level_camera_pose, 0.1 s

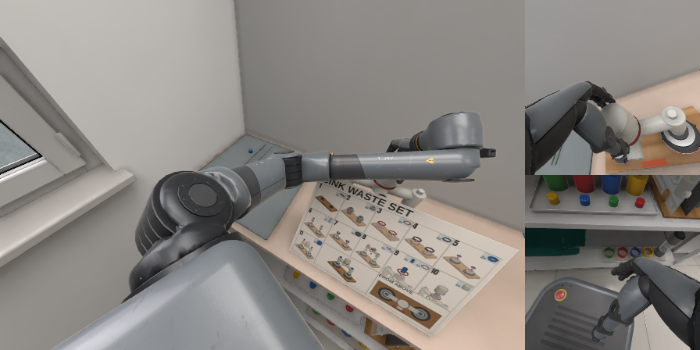R 150 987 -50, -52 85 9, 78 43 46, 96, tips 17 -13 122, 29 106 123, 6 107 125, -18 107 121. L 427 388 405, 2 100 0, -21 0 -98, 75, tips 17 0 124, 28 -92 125, 6 -93 125, -13 -40 67. Base. Head 54 46. Camera 1465, 0 72 70, 100 0 0
R538747237448585509578543546096t500500500i500500500m500500500r500500500 L607597351502600500479500402075t500500500i500500500m500500500r500500500 B500500500 E500500

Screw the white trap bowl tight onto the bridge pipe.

L607597351501600501481501402076t500501500i500499500 E499500
